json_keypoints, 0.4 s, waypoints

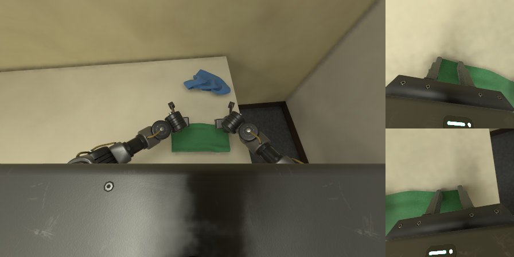R 497 -161 192, 42 3 -91, 9 -100 0, 39. L 499 76 192, 42 3 -91, 8 -100 0, 39. Base. Head 0 66. Camera 110 0 995, 41 0 -91, 0 -100 0
{"right": {"points": [446.8, -164.9, 301.0, 494.1, -131.6, 191.9, 499.2, -190.0, 192.0]}, "left": {"points": [448.8, 72.5, 300.9, 501.6, 47.2, 192.2, 496.7, 105.6, 192.0]}, "base": [0.0, 0.0, 0.000], "head": [0.000, 1.151]}

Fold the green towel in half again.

{"right": {"points": [446.9, -163.7, 287.3, 494.3, -130.3, 178.2, 499.5, -188.7, 178.3]}, "left": {"points": [449.8, 72.5, 286.3, 502.8, 47.2, 177.6, 497.8, 105.5, 177.4]}, "head": [0.001, 1.150]}
